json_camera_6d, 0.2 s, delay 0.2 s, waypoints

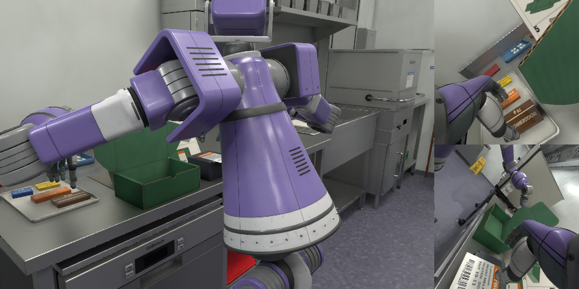R -24 -22 1224, -29 88 37, -78 1 -62, 58, tips 15 11 124, 21 83 125, 4 83 125, -13 84 122. L -451 107 1024, -1 97 25, 73 18 -66, 69, tips 15 -5 125, 21 -88 126, 4 -89 126, -12 -89 122. Base. Camera 1344, 1 -97 -26
{"right": {"position": [-0.024, -0.022, 1.224], "rotation": [0.554, 0.470, -0.687, -0.781, 0.010, -0.624], "gripper": 0.058, "thumb": [0.015, 0.011, 0.124], "index": [0.021, 0.083, 0.125], "middle": [0.004, 0.083, 0.125], "ring": [-0.013, 0.084, 0.122]}, "left": {"position": [-0.451, 0.107, 1.024], "rotation": [0.686, -0.175, 0.706, 0.727, 0.183, -0.662], "gripper": 0.069, "thumb": [0.015, -0.005, 0.125], "index": [0.021, -0.088, 0.126], "middle": [0.004, -0.089, 0.126], "ring": [-0.012, -0.089, 0.122]}, "base": [0.000, 0.000, 0.000]}

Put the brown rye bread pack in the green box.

{"right": {"position": [-0.025, -0.022, 1.224], "rotation": [0.554, 0.470, -0.687, -0.781, 0.008, -0.624], "gripper": 0.058, "thumb": [0.015, 0.011, 0.124], "index": [0.021, 0.083, 0.125], "middle": [0.004, 0.084, 0.125], "ring": [-0.013, 0.084, 0.122]}, "left": {"position": [-0.446, 0.140, 1.038], "rotation": [0.685, -0.175, 0.707, 0.728, 0.186, -0.660], "gripper": 0.069, "thumb": [0.015, -0.005, 0.125], "index": [0.021, -0.089, 0.126], "middle": [0.004, -0.089, 0.126], "ring": [-0.012, -0.089, 0.122]}, "base": [0.000, 0.000, 0.000]}
